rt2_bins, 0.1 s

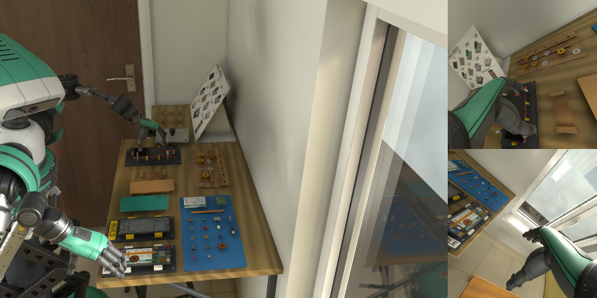R 322 -435 1029, 0 0 -100, 100 0 0, 96, tips 15 -12 123, 21 106 124, 4 106 125, -13 107 122, -28 104 102. L 434 312 952, -1 1 -100, -91 -41 0, 83, tips 15 2 124, 24 -96 125, 6 -96 126, -10 -40 66, -21 -39 60. Base. Camera 507 -1190 1761, 13 87 -48, 99 -13 3

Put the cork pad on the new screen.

0 128 128 128 128 128 128 0 128 128 128 128 128 128 128 128 128 128 128 128 128 128 128 129 123 129 127 128 113 36 128 128 128 128 128 128 128 128 128 128 128 128 128 128 128 128 128 128
